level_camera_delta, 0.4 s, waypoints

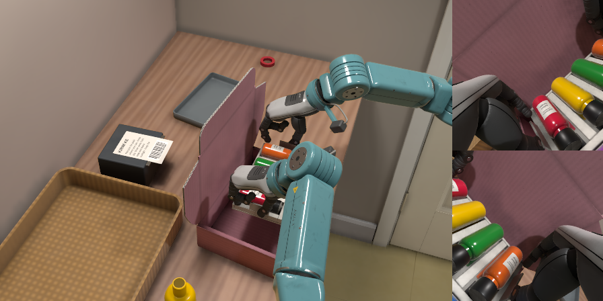R 127 836 900, -5 100 8, -97 -7 25, 21, tips 16 22 125, 15 72 125, 6 43 74. L 58 837 717, -3 100 9, 89 7 -46, 20, tips 14 -22 124, 15 -72 125, 6 -43 74. Base. Camera 960, 1 69 72, 100 -1 0

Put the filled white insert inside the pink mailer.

R484502466497510501486t515504498i500500500m500500500 L474502488499511500485t518495498i500501500m500500499 B500500500
